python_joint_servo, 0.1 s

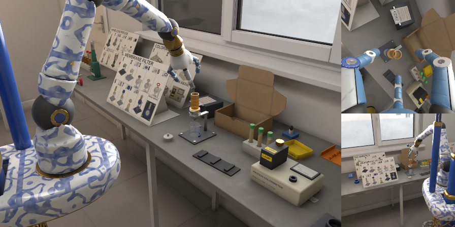R joints -15 20 8 103 6 26 59, 575 236 282, 44 28 -85, 72 -69 14, 85, tips 0 -53 147, 43 25 147, -42 25 147. Torso joints 536. Base. Camera 96 -842 689, 31 85 -43, 93 -36 -3
arm.servo_j([-0.269, 0.341, 0.144, 1.806, 0.110, 0.462, 1.033])
arm.gripper.move(0.085)
arm.move_thumb(0.000, -0.053, 0.147)
arm.move_index(0.043, 0.025, 0.147)
arm.move_middle(-0.042, 0.025, 0.147)
torso.move(0.536)
base.move(0.000, 0.000, 0.000)

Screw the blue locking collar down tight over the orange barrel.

arm.servo_j([-0.310, 0.292, 0.161, 1.774, 0.008, 0.492, 0.932])
arm.gripper.move(0.076)
arm.move_thumb(0.000, -0.049, 0.147)
arm.move_index(0.038, 0.022, 0.147)
arm.move_middle(-0.037, 0.021, 0.146)
